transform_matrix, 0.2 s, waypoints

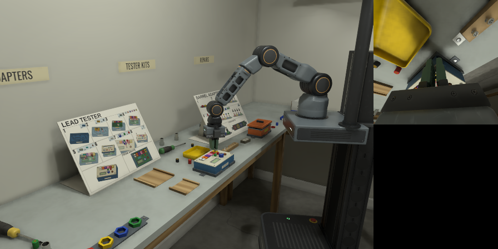R 550 192 60, 1 4 -100, -92 -40 -2, 7. Base. Camera 479 1469 540, 15 -95 -28, -99 -16 -1
matrix: 0.400 -0.916 0.006 0.550 -0.916 -0.400 0.035 0.192 -0.030 -0.020 -0.999 0.060; gripper: 0.007
base: 0.000 0.000 0.000

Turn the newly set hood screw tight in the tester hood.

matrix: -0.095 -0.995 0.005 0.543 -0.995 0.095 0.037 0.191 -0.037 -0.002 -0.999 0.058; gripper: 0.000
